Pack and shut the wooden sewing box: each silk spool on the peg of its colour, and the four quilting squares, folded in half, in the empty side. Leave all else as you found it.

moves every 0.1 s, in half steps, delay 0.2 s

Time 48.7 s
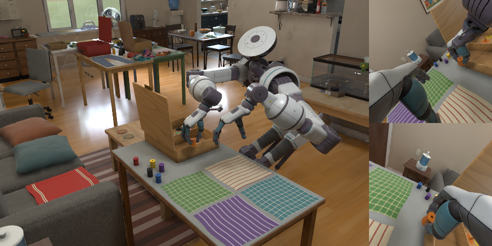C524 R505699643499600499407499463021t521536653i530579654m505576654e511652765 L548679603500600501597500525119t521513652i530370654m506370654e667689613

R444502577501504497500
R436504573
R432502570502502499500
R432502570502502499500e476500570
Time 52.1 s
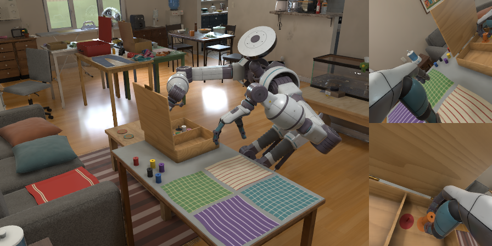C524 R457714702500600500405500470021t523536653i530579654m505576654e493661826 L548679603500600500597500525119t521513652i530370654m506370654e667689613

R502512499t499502499
R502508499
R500502500
hold
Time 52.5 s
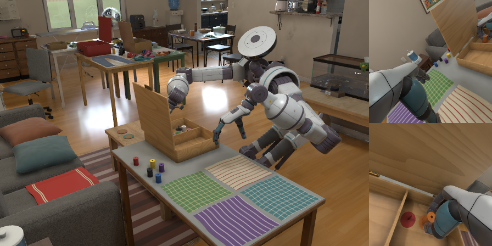C524 R457717702500600500405500470021t522536653i530579654m505576654e494663826 L548679603500600500597500525119t521513652i530370654m506370654e667689613

hold
hold
R500500500t500501500i500499500
Rt500500501i500500501
Rt500499500i500501500m500501500
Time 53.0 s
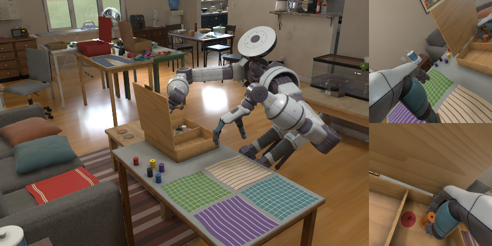C524 R457718702500600500405500470021t521536653i530579654m505576654e494663826 L548679603500600500597500525119t521513652i530370654m506370654e667689613

hold
Rt500499499i500501499m500502500
Rt500498500i500502500m500502500
Rt500495500i500505500m500505500
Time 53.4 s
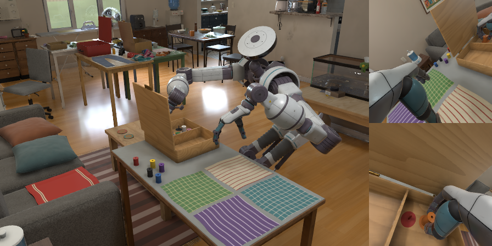C524 R457718702500600500405500470023t521535653i530580655m505577654e494663826 L548679603500600500597500525119t521513652i530370654m506370654e667689613

Rt500496500m500506500
Rm500506500
Rt500499500m500504501
hold
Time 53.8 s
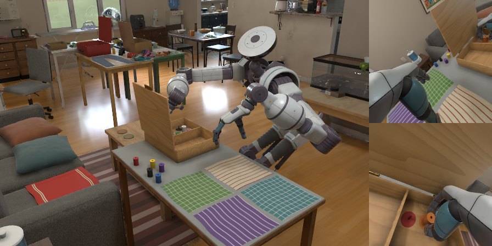C524 R457718702500600500405500470032t521531653i530584655m505583654e494663826 L548679603500600500597500525119t521513652i530370654m506370654e667689613

hold
R500494500
R500486500
R500474500
R500464500e499476498
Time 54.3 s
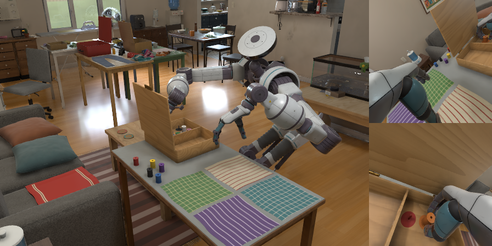C524 R457717702500600500405500470035t521530653i530585655m505586655e494663826 L548679603500600500597500525119t521513652i530370654m506370654e667689613

R500452500e499468498
R501444502e500468500
R505440509e500470507
R512444523t500499500i499502500m500501500e500472523
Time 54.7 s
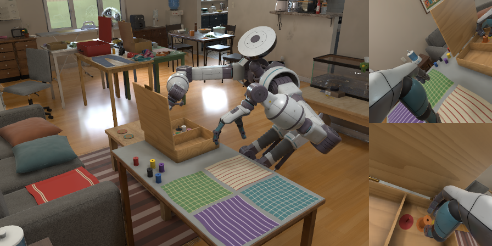C524 R457711702500600500405500470035t521530653i530585655m505586655e493659826 L548679603500600500597500525119t521513652i530370654m506370654e667689613

R524462553e501480553
R536478581t500498501i500502500m500502500e504490581
R544492597e508498595
R545494599i500501500e512498600
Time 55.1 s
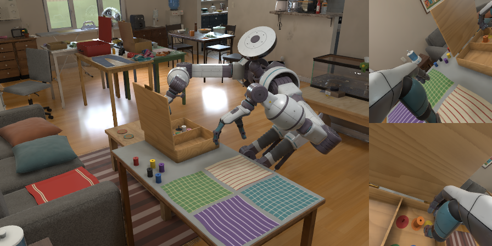C524 R459700707500600500405500470036t521530653i530586655m505586655e493654831 L548679603500600501597500525119t521513652i530370654m506370654e667689613

R545496596t501499500i500501500e516498598
R547496595e519502595
R546498598i500501500m500501500e524502595
R545496599e528500595
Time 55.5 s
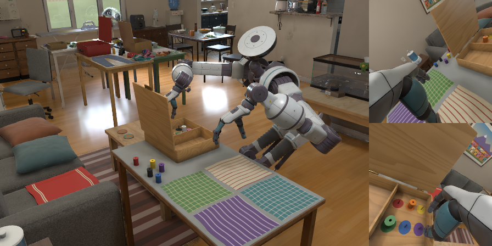C524 R468698726499600500405499470039t521528654i530588655m505588655e496653851 L548679603500600500597500525119t521513652i530370654m506370654e667689613

R543498600t500499500i500502500m500502500e534496596
R543500600i500501500e538500596
R538496600t500498500i500502500m501502500e545496599
R537500601i500501500m501501500
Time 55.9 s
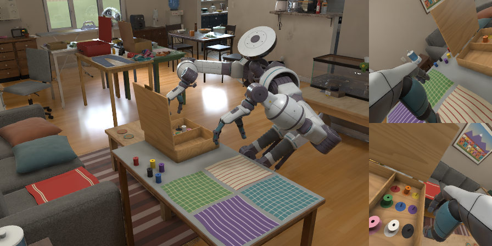C524 R477698746499600500405499470041t521527653i530589655m505589655e501653870 L548679603500600501597500525119t521513652i530370654m506370654e667689613

R533498603t500498500i500502500m500501500
R533500603i500501500
R529498604501502497500t500498500i500501500m500502500e570502598
R527500605t500499500m500501500e578498596
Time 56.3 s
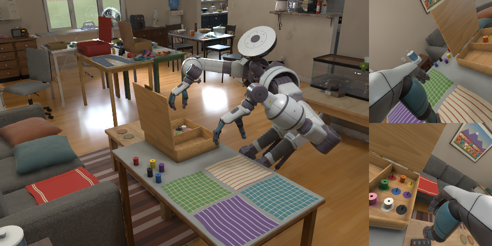C524 R485697766499600500405499470044t521526653i530591655m506590655e511654891 L548679603500600501597500525119t521513652i530370654m506370654e667689613

R524500604t500498500i500501500m500502500e587500600
R523502605502502499500t500499500m500501500e592502592
R521500606t500498500i500502500m500501500e600502590
R520500604t500499500i500501500e606502586
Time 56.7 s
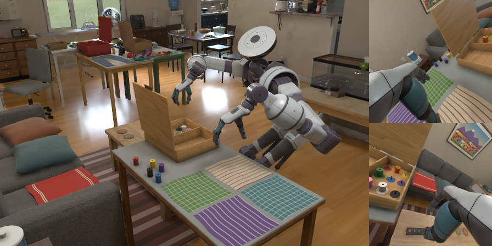C524 R491697790500600500404500470048t521524653i530592655m506592655e532654916 L548679603500600501597500525119t521513652i530370654m506370654e667689613

R520500604t500498500i500502500m500501500e615500581
R521502606500502500500t500499500i500501500e624504576
R521502606t500498500i500501500m500502500
R521502606
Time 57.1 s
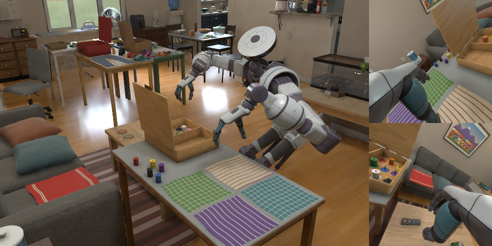C524 R495698809500600500404500471050t521523653i530593655m506593655e549655929 L548679603500600501597500525119t521513652i530370654m506370654e667689613

R520500604i500501500
R520500604501502497500e629502542
R521500606t501499500i500502500m500501500e629506533
R521500606500502500500i500501500e630508523
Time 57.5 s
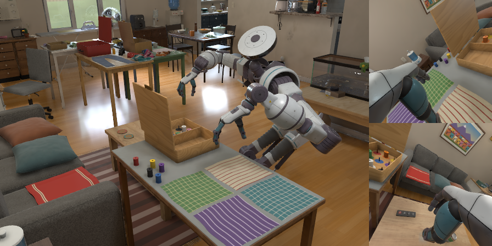C524 R499698830499600500404499472053t521521653i530594655m506595655e576655942 L548679603500600501597500525119t521513652i530370654m506370654e667689613

R520500604t500498500i500502500m500502500e629506517
R521504606500502500500t500499500i500501500m500501500e621502508
R521502606t500498500i500502500m500501500e615504502
R520502604502502499500i500501500e603506497
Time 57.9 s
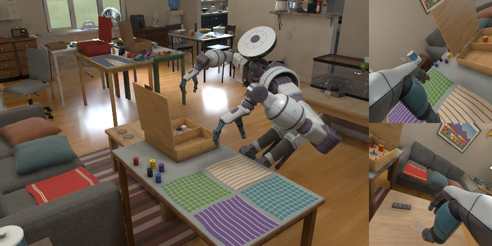C524 R503698852500600500404500473055t521520653i530596655m506596655e602656947 L548679603500600501597500525119t521513652i530370654m506370654e667689613

R518500594i500501500m500501500e588508495
R515500580500502500500t500499500
R510500557500502500500
R507502535
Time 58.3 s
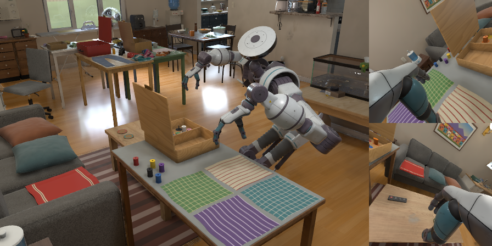C524 R508698874500600500404500474058t521519653i530597655m506597655e628658947 L548679603500600501597500525119t521513652i530370654m506370654e667689613

R502500515
hold
hold
R500500500
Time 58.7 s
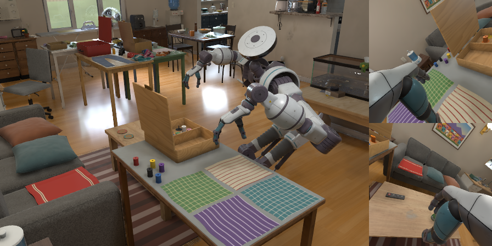C524 R509698881500600500403500474059t521518653i530597655m506597655e632657946 L548679603500600500597500525119t521513652i530370654m506370654e667689613

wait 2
B500503499
B501508498
B502512497
B502516496
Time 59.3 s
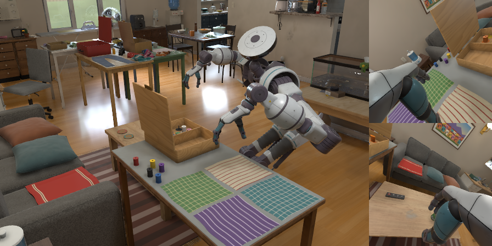C524 R509699881500600500403500475059t521518653i530597655m506597655e632657946 L548679603500600500597500525119t521513652i530370654m506370654e667689613

B502519495
B503523494
B503526493
B503529492
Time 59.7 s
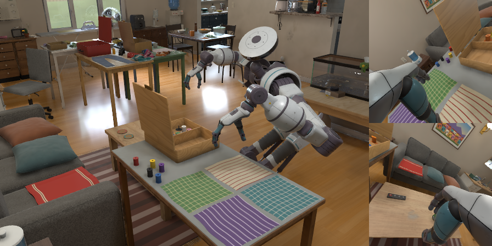C524 R511698875500600500403500476059t521518653i530597655m506597655e635657938 L547679597500600500597500523119t521513652i530370654m506370654e666689604

B504532492
B505534491
B505537490
B505538490
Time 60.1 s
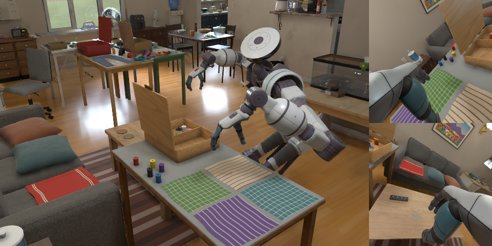C524 R515698867500600500402500478059t521518653i530597655m506597655e639657929 L545679588500600500598500522119t521513652i530370654m506370654e664689595

B505540490
B505540490
B505541489
B505542489
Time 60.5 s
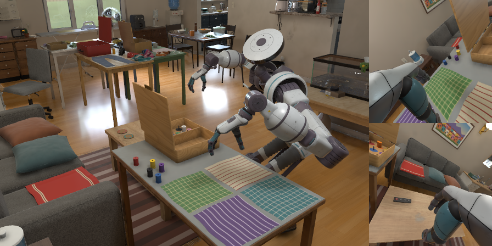C524 R519698855500600500402500481059t521518653i530597655m506597655e645657914 L541679575500600500598500519119t521513652i530370654m506370654e660689579

B505542489
B505541489
B505539489
B505538490
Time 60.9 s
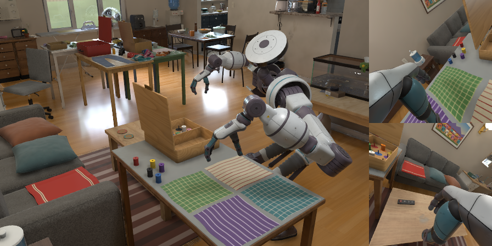C524 R524698842500600500401500484059t521518653i530597655m506597655e651657897 L537679562500600500599500516119t521513652i530370654m506370654e656689562

B504537491
B504535491
B504532491
B504529492
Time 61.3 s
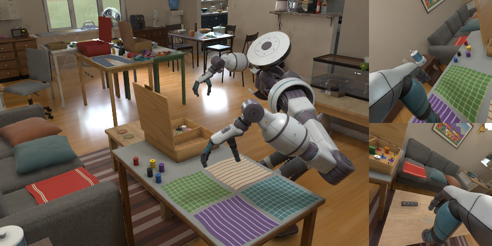C524 R527698830500600500401500487059t521518653i530597655m506597655e657657882 L532679550500600500599500513119t521513652i530370654m506370654e652689546

B503526493
B503523494
B502519495
B502515496
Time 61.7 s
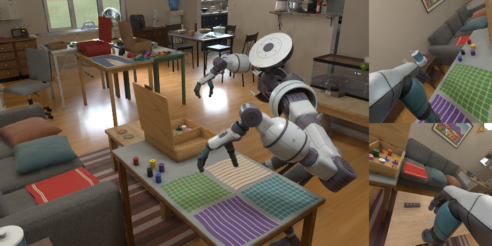C524 R530698820500600500401500489059t521518653i530597655m506597655e661657867 L529679540500600500599500510119t521513652i530370654m506370654e647689532

B501512497
B501508498
hold
hold
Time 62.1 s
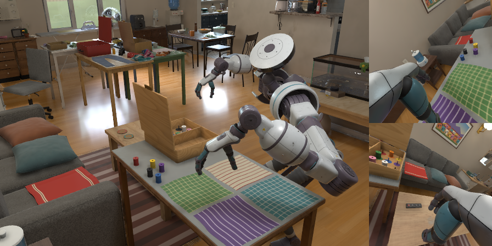C524 R531698816500600500401500490059t521518653i530597655m506597655e663657863 L527679536500600500600500510119t521513652i530370654m506370654e646689528

hold
hold
hold
hold
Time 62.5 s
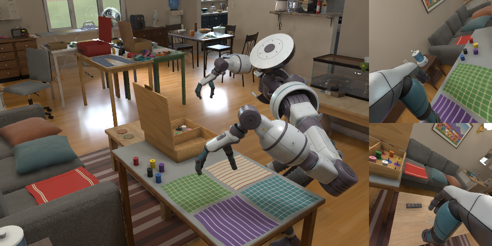C524 R531698816500600500400500490059t521518653i530597655m506597655e663657862 L527679536500600500600500510119t521513652i530370654m506370654e646689527

hold
hold
L497500502
L495502503
L494502506
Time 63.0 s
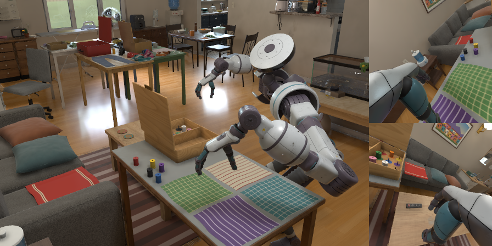C524 R531698816500600500401500490059t521518653i530597655m506597655e663657862 L527679536500600500600500510119t521513652i530370654m506370654e646689527

L492504507503502501500e489506502
L489504509e489508502
L487506510e491506501
L486504511501502502500e493502500
